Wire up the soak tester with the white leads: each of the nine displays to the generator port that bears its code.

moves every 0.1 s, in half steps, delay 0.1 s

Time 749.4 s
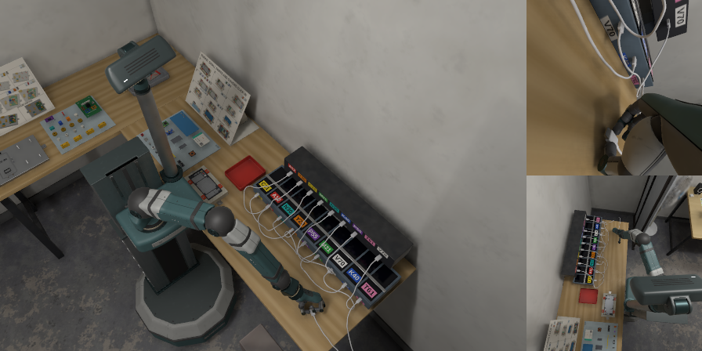C555 R538926377508587451599500516007t517530606i518560608m507544575e458809417

Rt501507497i501495497m500500497
Rt501508497i501494497m500500497
R500500500t500505499i501494498m500500497
R500496500t500502500i501496499m500500497
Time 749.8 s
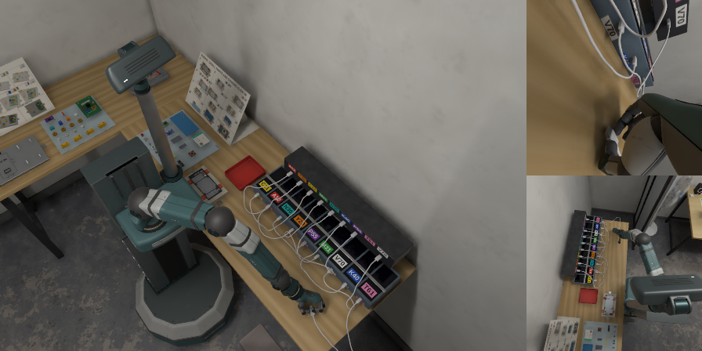C555 R538927377508587451599500516004t518532605i518560607m507544572e458809417

R499490498m500500497
R499482498m500500497
R500478500m500500497
R500482500m500500497
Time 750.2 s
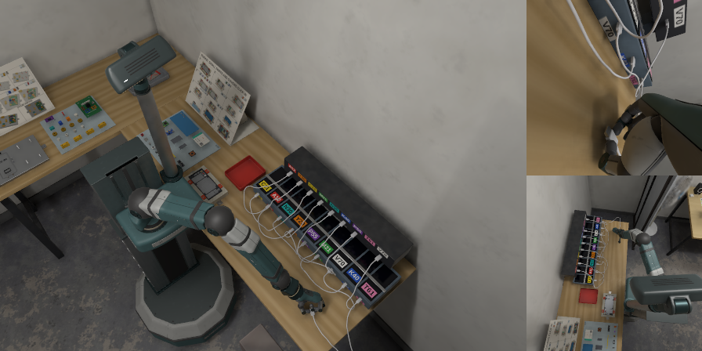C555 R538925377508587451599500516004t518533606i519560608m507544568e457807417

R500490500m500500497
hold
hold
hold
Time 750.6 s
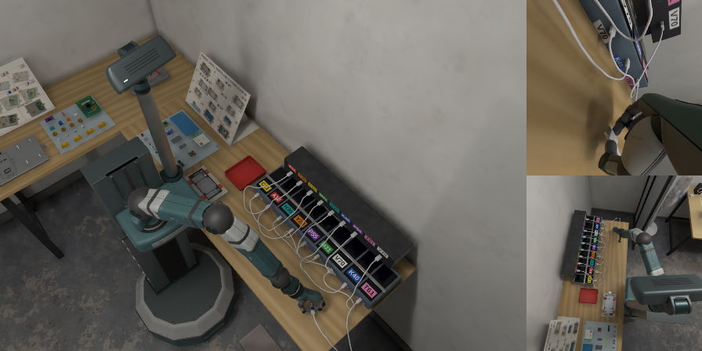C555 R538922377508587451599500516004t518533606i519560608m507544565e457805417

R502500499506504501500t499501500m500501499
R503500500513510500500t499500500m500501500
R503500500522520498500
R506500501530530499500m500500501
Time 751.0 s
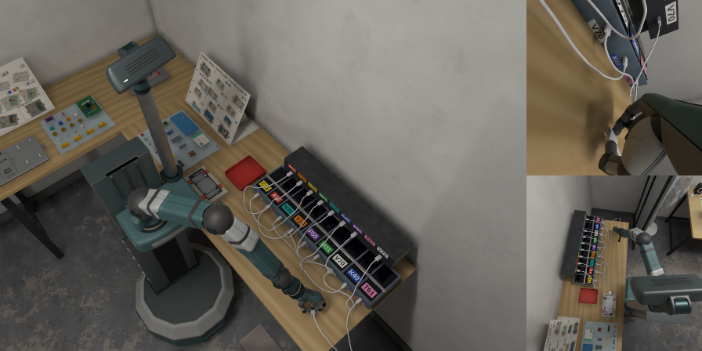C555 R539923377506589455599499511005t518532606i519560608m507545564e457805417

R510504502537538498500i500497498m500499501
R509508505540542498500m500499501
R508510506537542495500m500499501
R505512506533540493500
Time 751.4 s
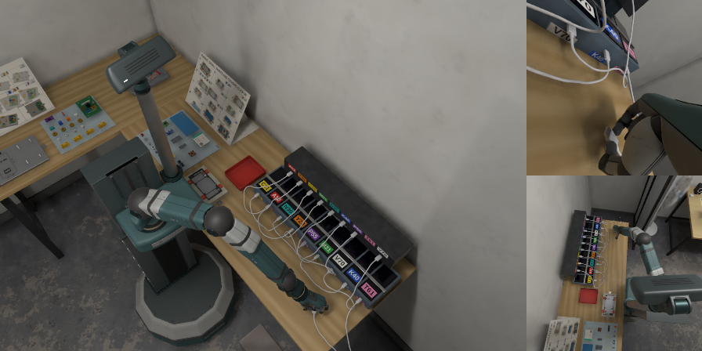C555 R540924379498598483598499479005t518532606i518560608m507544565e457808416

R502512506531540490500
R499512506531542487500
R497508505534550482500
R497506505535554477500
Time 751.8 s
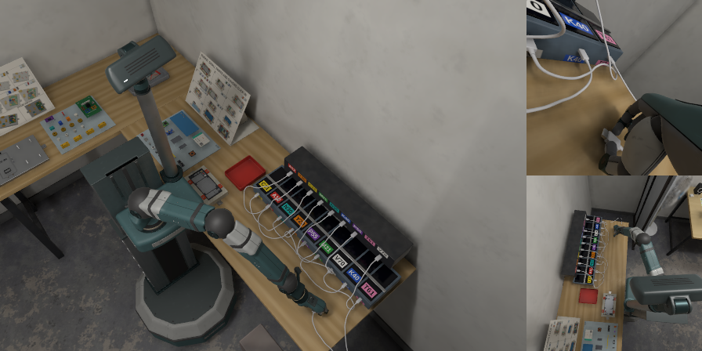C555 R541927381503600502588499453004t517532606i518560607m507544566e458810416

R498504504534556469500
R498504504535556464500
R498504504535554458500
R498504501533550455500t500502499i501497499
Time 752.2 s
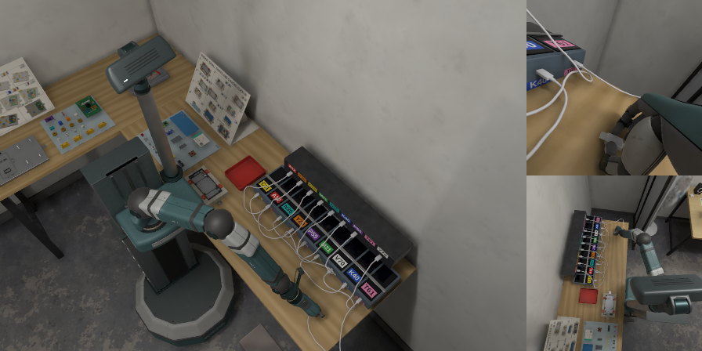C555 R541927383530593521563498422005t517532607i518560607m507544566e457809415

R498504501528540459500i501496499m500501499
R500504503524530463500t500503498i501496498m500501498
R500504503516520472500i500495498
R501502502509512480500t501504497
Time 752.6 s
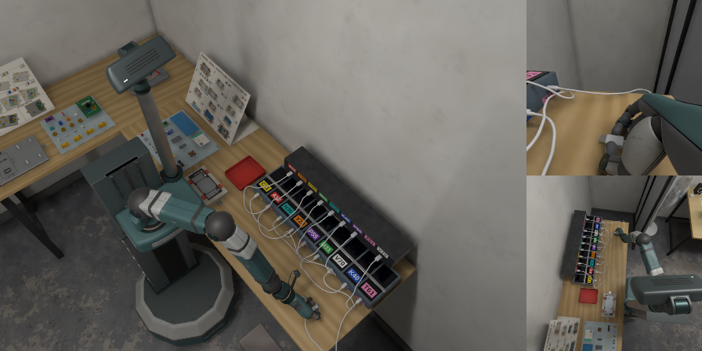C555 R542927383560575526539500408005t517532607i519560607m507545564e458812414

Rt501504498m500500499
Ri501494497
R500502500500500500500t500503498i501495497
Rt500501499i501497499
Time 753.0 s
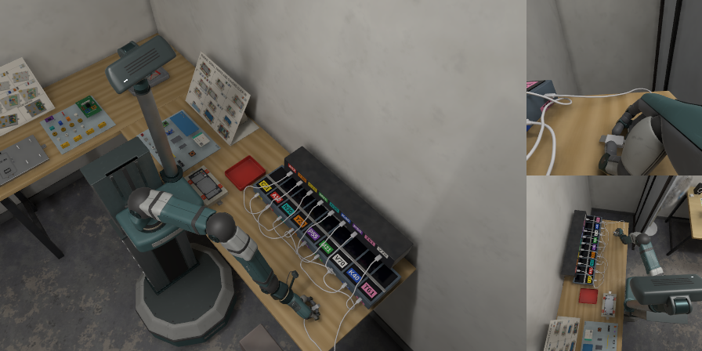C555 R543926383566571525536500407005t518532607i518560607m507545563e458814414

Rt500500499m500500501
Ri500498499m500500503
hold
R500502500m500499503
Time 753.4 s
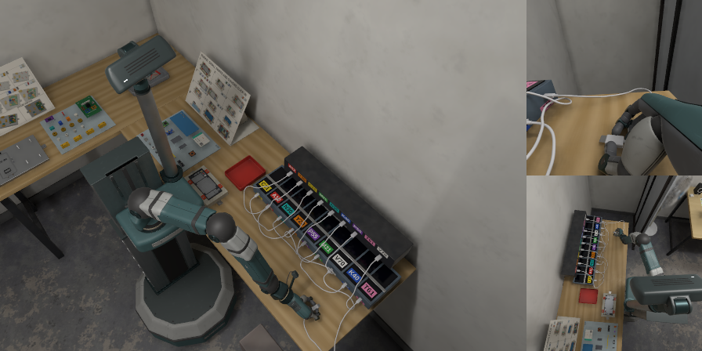C555 R543927383566571525536500407005t518532606i518559607m507545565e458814414

R500504500
R500506500
R500506500
hold
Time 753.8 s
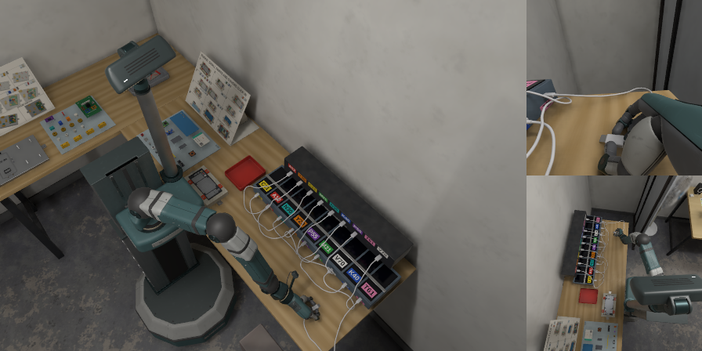C555 R543927383566571525536500407005t518532606i518559607m507544567e458814414

hold
Rt499501500
hold
Ri501497499m500501499
R500504500
Rt499502499
Rt499505498i501494498
Rt499507497i501492496m500500498
hold
Rt499508497i501491496m500500497
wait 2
R500506500499498506500
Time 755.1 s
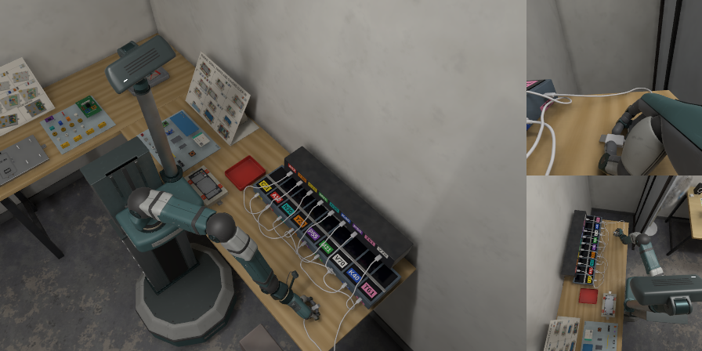C555 R543927383566571525536500407005t518532607i518559607m507545563e458814414

R500504500498496510500
R500504500496496508500
hold
hold
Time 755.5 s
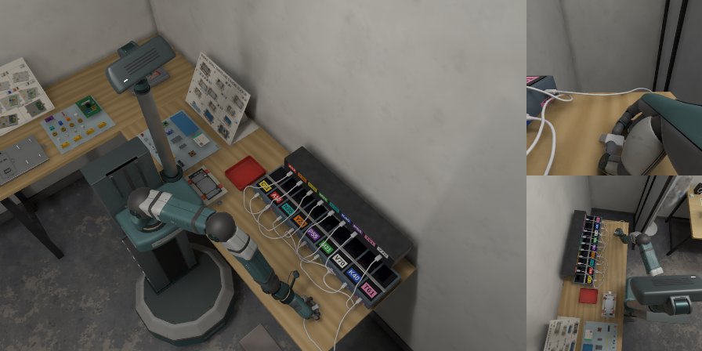C555 R543927383562574525538500408005t518532607i518559607m507545563e458814414

R500500500500500500500
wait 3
Rt500507496i502492496
Rt500503499i501497499
Rt500499500i500501500
Rt500497501i499503500
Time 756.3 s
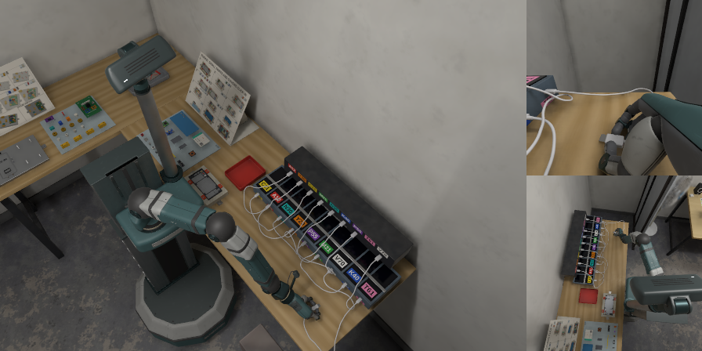C555 R543927383562574526538500408004t518532607i519559608m507545563e458813414

Rt500496500i499503500
hold
hold
R500502500i500501500
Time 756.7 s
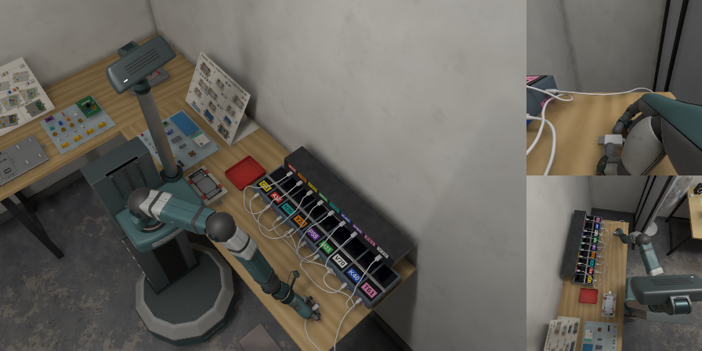C555 R543927383562574526538500408009t518529607i518562608m507545563e458813414

R499506498
hold
R499506498501500502500t499499500
R500506500i499501500
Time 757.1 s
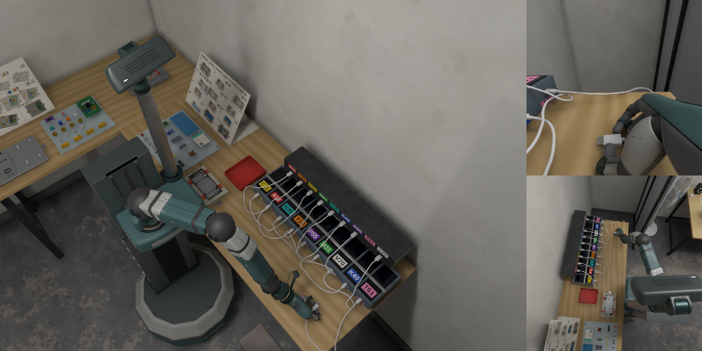C555 R543927383562574525538500408010t519528606i518562607m507545563e458814414

hold
Rt498500501i499502501
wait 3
Rt499505500i500497501m499499511
Ri500496501
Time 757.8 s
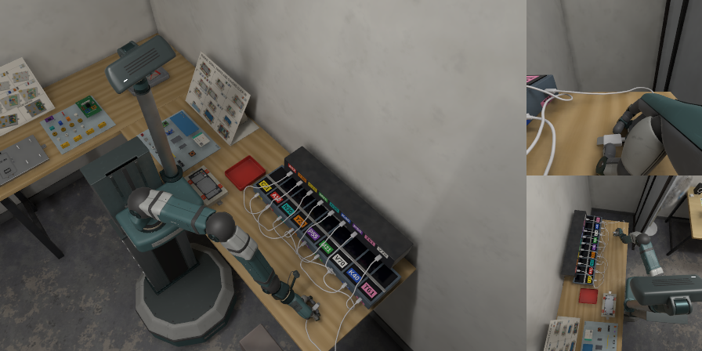C555 R543927383562574526538500408010t518529607i518562607m507544563e458814414

hold
R500508500t499500499i500499499
Rt500504498i501496498m500500499
Rt500508496i501493496m500500497
